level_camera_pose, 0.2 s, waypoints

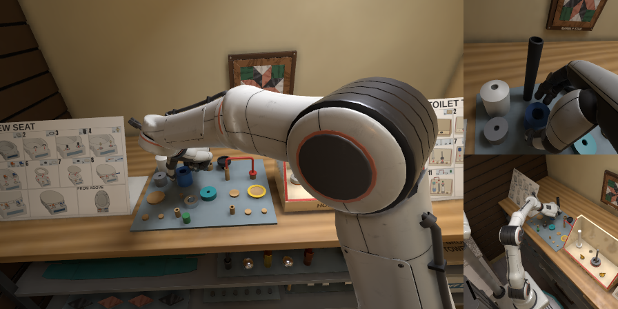R -192 466 637, -32 92 22, 58 1 81, 64, tips 21 24 177, 34 110 179, 9 109 178, -14 57 93, -30 56 85. Base. Camera 531, -3 54 84, 100 5 0
R452617409468592522558501581064t500500500i500500500m500500500r500500500l500500500 B500500500

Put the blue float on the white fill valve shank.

R452619409468592523559501581065t500500501i501499500m500499500r499501499l500500499 B500501500
